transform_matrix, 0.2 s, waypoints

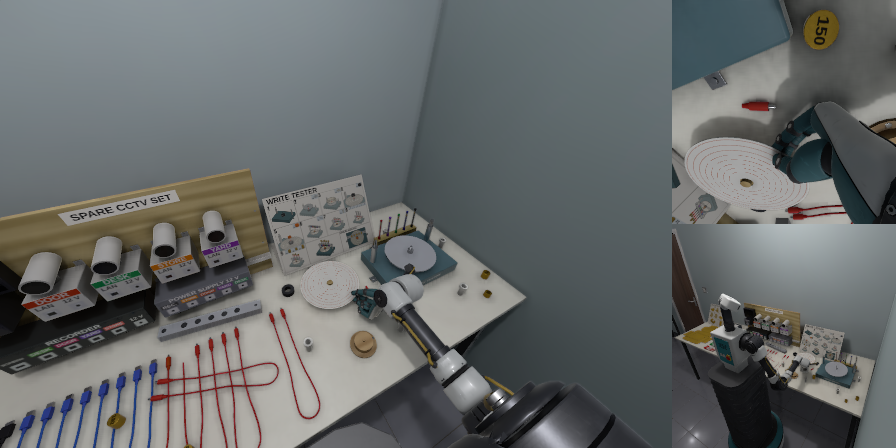R 483 -326 39, 82 48 -30, -27 -15 -95, 0, tips 15 41 124, 23 53 125, 7 53 125, -10 43 56, -22 42 51. Base. Camera 70 -43 738, 70 -35 -62, -45 -89 0
matrix: 0.502 -0.266 0.823 0.483 -0.865 -0.149 0.479 -0.326 -0.005 -0.952 -0.305 0.039; gripper: 0.000; thumb: 0.015 0.041 0.124; index: 0.023 0.053 0.125; middle: 0.007 0.053 0.125; ring: -0.010 0.043 0.056; little: -0.022 0.042 0.051
base: 0.000 0.000 0.000

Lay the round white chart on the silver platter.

matrix: 0.503 -0.138 0.853 0.483 -0.865 -0.077 0.497 -0.326 -0.003 -0.987 -0.158 0.045; thumb: 0.017 0.054 0.119; index: 0.022 0.045 0.122; middle: 0.006 0.048 0.122
